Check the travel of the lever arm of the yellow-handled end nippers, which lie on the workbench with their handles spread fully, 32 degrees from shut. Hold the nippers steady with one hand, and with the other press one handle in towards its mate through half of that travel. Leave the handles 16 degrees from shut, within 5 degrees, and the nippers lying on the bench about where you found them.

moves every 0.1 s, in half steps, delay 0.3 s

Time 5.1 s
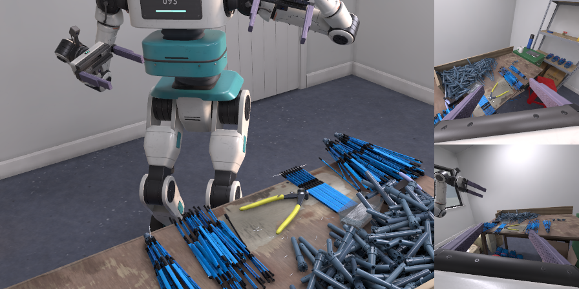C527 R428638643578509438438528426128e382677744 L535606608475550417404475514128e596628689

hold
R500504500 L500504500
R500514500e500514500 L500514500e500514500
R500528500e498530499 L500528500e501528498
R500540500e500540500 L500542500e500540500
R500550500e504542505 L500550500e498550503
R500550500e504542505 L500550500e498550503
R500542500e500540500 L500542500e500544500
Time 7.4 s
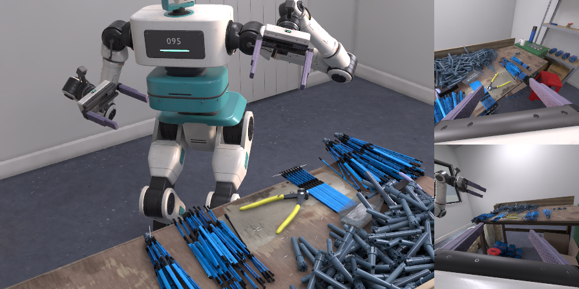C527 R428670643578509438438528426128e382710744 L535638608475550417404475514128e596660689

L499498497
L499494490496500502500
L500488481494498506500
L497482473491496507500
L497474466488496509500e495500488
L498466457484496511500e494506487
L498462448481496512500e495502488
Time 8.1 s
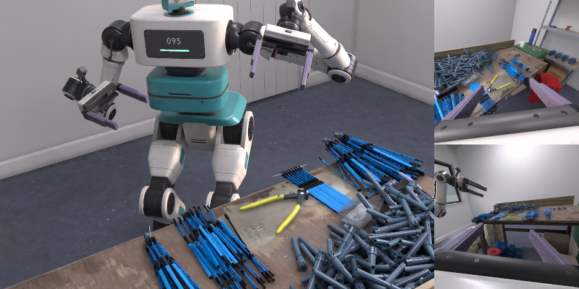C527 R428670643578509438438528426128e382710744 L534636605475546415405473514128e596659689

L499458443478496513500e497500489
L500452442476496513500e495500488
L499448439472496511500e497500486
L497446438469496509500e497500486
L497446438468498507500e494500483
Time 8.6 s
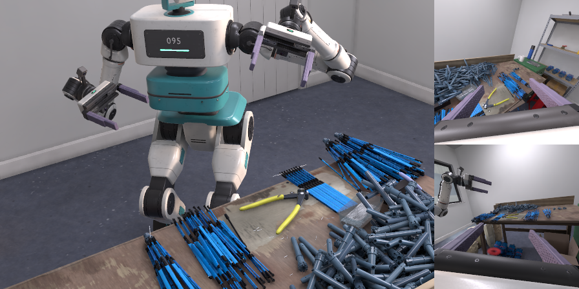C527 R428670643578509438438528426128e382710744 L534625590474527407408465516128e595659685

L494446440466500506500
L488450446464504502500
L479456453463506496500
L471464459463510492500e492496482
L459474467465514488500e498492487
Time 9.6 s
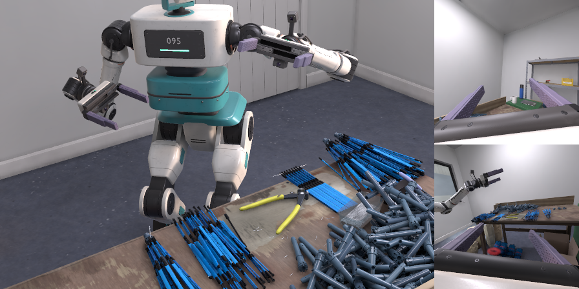C527 R428670643578509438438528426128e382710744 L521605566460473412411487545128e593655676

L437590504490536462500e495490485
L454594503495536462500e492492482
L469600498502534462500e488494474
L486596492509530466500e483496469
L501590487513526466500
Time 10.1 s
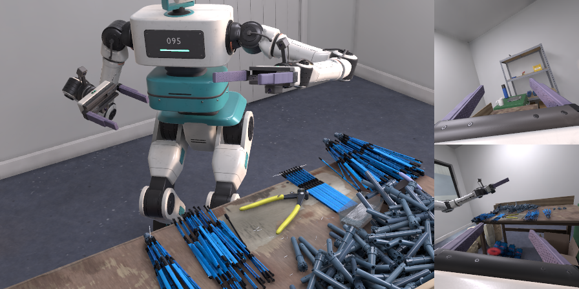C527 R428670643578509438438527426128e382710744 L503623566428478434431522569128e591652671

L513586482518520466500
L523582481522516467500
L531578483527512467500
L538572487529508466500
L545566492528506468500
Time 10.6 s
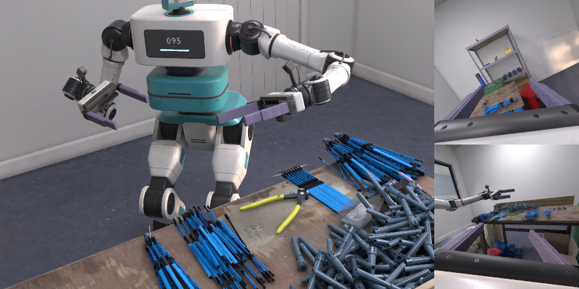C527 R428670643578509438438528426128e382710744 L503651561411515456462531587128e585651662

L550558495527502470500
L552550498529500471500e483470478
L553540501527498474500
L552532503523496477500
L547526507519494479500
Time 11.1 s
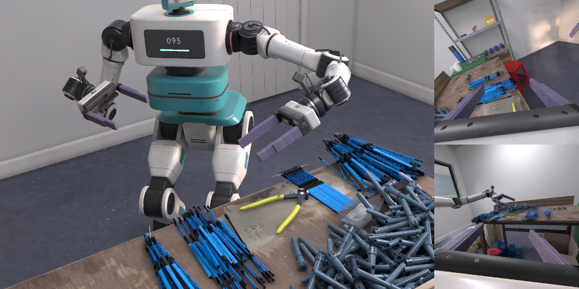C527 R428670643578509438438528426128e382710744 L514667559418547468473517595128e580645654

L540518507517494482500
L532512505514496488500
L523508504511498490500
L514504504506498494500
hold
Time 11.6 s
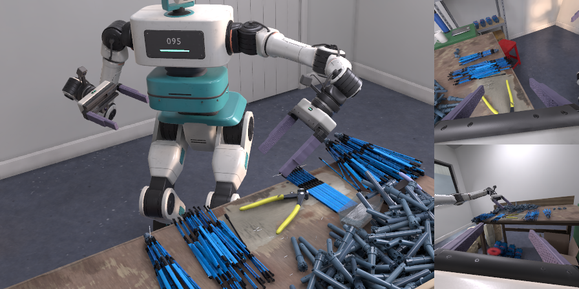C527 R428670643578509438438528426128e382710744 L528674561431568477470502596128e576641650

hold
L500500500
hold
R501500498500500500480 L500500500500500500485
R514492485499492506500 L500504500
R528482468499484513460 L501510498500500500471
R537478457499478518500 L503514499
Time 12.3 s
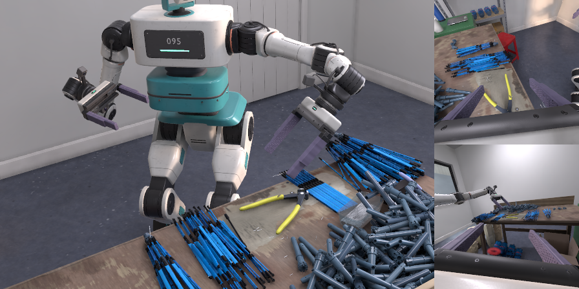C527 R428670643578509438438528426128e382710744 L530675561433571479470500595128e576640650

R542476453498476520460 L502514501500500500460
R546474450497474521477 L502512501500500500473
R544474449497474521476 L501512498500500500480
R543474451498474520500e502442383 L503512499
R543474451498474520479e514438390 L502512501500500500485
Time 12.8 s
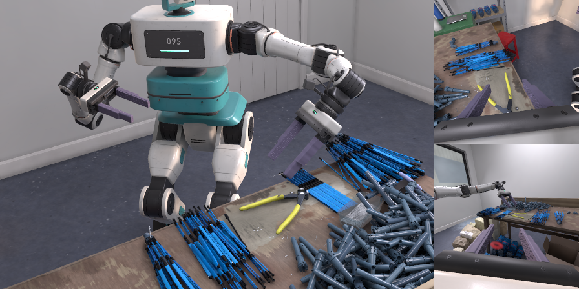C527 R439664631587522455451517414067e372702715 L530678561433571479470500595084e576641650

R543474451497474521500 L502512501
R543476451497476521481 L500514500501500498486
R544478449497476521500 L500514500
R544480449497476521494 L500512500500500500495
R547486449498476520500 L502512501
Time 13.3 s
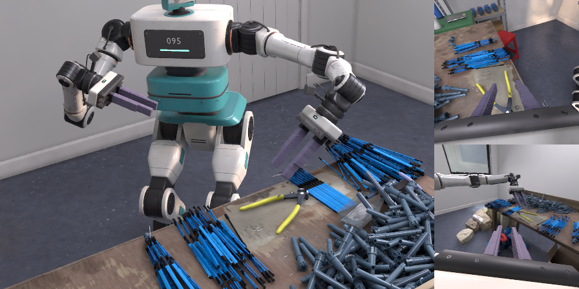C527 R450657618589539477472507404006e375684685 L530682561433571479469500595041e576642650

R547496451498476520500 L500512500
R542522464497474521500 L498512499
R536548479495476520500 L498512499
R526558492497480517500 L498512499
R516550500498484515500 L496512500
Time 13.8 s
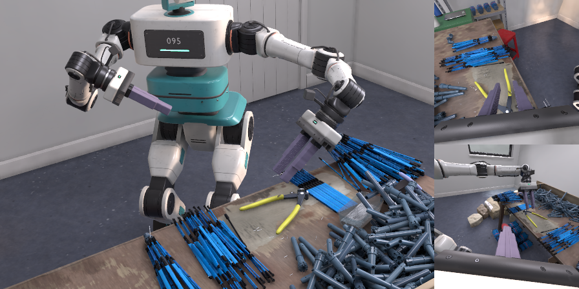C527 R463656605583556498497502400000e388660666 L530685561433571479469500595036e576643651

R508530502498490508500 L496508500
hold
R500502500 L500500500
hold
hold
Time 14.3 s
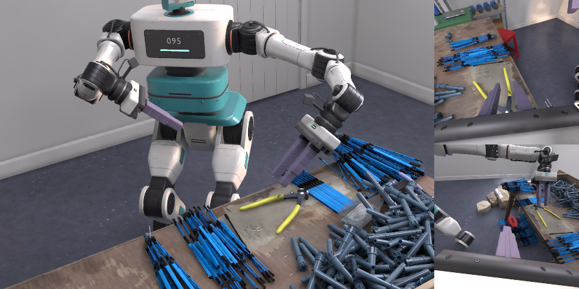C527 R467667604577564508510500400000e394656664 L530687561433571479469500595036e576644650

L496510500
L488522497
L485530498
L487532499
L491532499
L496532500
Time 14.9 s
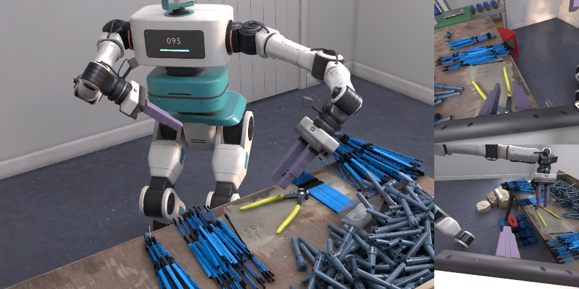C527 R467667604577564507509500400000e394656664 L528691561433571479469500595036e576646650

L500528500
L500522500
L500514500
hold
hold
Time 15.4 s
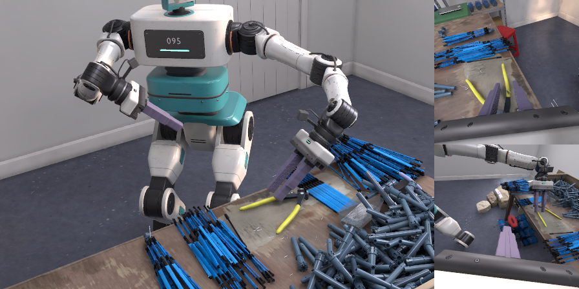C527 R467667604577564507509500400000e394656664 L526699561433571479470500595036e575649650

L501498498500500500464
hold
L500500500
hold
hold
